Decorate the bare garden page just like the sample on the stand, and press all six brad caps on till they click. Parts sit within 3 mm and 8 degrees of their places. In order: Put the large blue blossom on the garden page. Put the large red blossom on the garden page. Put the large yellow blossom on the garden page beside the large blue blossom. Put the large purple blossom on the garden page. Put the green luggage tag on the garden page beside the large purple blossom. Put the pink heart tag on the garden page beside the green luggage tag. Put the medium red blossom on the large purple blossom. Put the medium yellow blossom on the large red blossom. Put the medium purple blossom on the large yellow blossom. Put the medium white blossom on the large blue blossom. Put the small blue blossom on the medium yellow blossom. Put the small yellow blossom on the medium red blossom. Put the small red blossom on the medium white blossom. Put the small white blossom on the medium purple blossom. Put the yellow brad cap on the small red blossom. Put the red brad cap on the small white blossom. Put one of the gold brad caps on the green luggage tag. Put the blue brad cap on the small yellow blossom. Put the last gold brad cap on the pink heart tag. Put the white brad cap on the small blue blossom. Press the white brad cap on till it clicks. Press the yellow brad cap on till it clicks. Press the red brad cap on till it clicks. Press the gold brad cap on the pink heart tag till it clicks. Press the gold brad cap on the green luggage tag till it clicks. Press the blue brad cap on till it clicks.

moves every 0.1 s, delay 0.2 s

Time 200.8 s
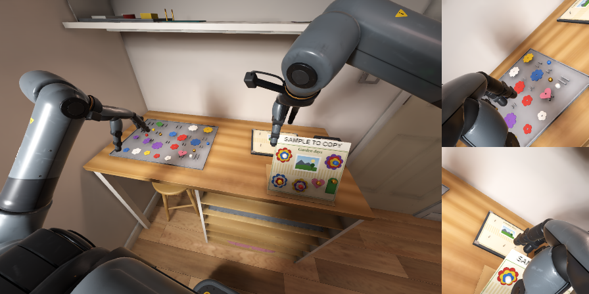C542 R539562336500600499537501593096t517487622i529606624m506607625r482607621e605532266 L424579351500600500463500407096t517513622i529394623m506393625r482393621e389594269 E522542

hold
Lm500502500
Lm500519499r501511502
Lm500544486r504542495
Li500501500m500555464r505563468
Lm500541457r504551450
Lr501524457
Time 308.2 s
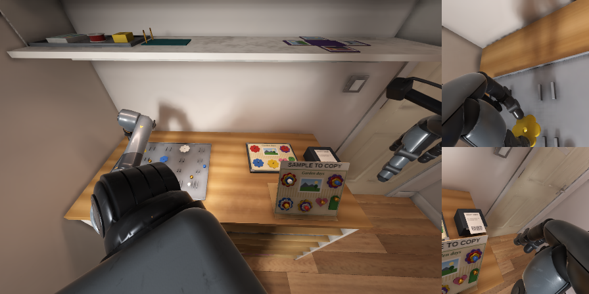C545 R589561299499600500580501559096t517487622i529606623m506607625r482607621e608531206 L396640392496596473553479418012t517474624i525435624m506456566r487459558e423607297 E554544

L552500504502511498500m500499499r500499499
L553500504502511498500
L552500504502511497500
L551500504502511497500
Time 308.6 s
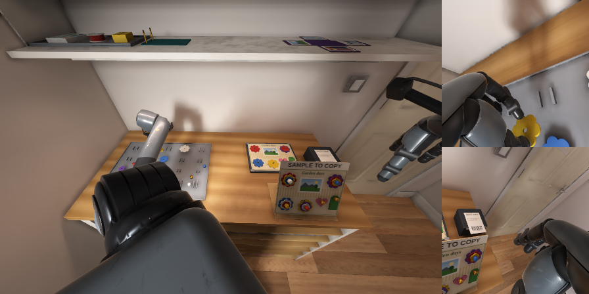C545 R589561299499600500580501559096t517487622i529606623m506607625r482607621e608531205 L419640393494597477538481409012t517474624i525435624m506455564r487458557e428612295 E554544

L551500505502511498500e509504504
L551500505502511498500e508503505
L552499504502511497500
L552500504502511497500
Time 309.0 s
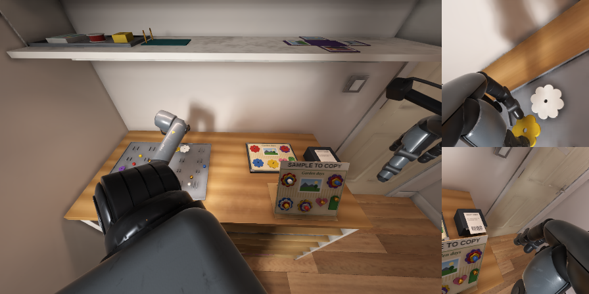C545 R589561299499600500580501559096t517487622i529606623m506607625r482607621e608531205 L442640395493598481522483404012t517474624i525435624m506455564r486458556e432615295 E554544

L552500504502511498500
L551500504502511498500
L552499505502511497500
L552500505502511497500
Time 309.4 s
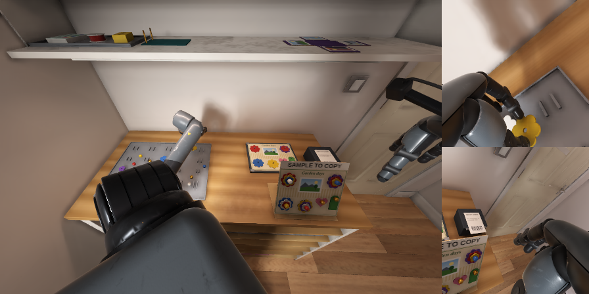C545 R589561299499600500580501559096t517487622i529606623m506607625r482607621e608531205 L465640397493599485504485401012t517474624i525435624m506455564r486458556e438617298 E554544

L552500504503511498500
L551500504503511498500
L551500504502511497500
L552500504502511497500
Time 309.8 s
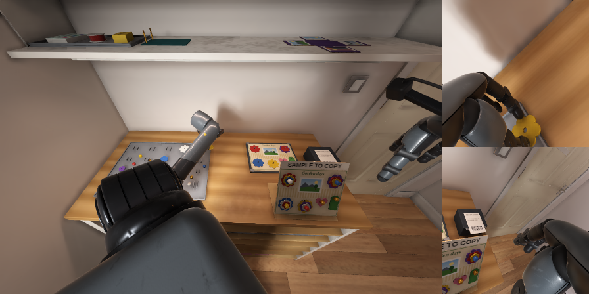C545 R589561299499600500580501559096t517487622i529606623m506607625r482607621e608531205 L487640399494599490487489401012t517474624i525435624m506455564r486458556e445618304 E554544

L552499504503511498500
L551499503503511498500
L551500503502511497500
L552500503502511497500
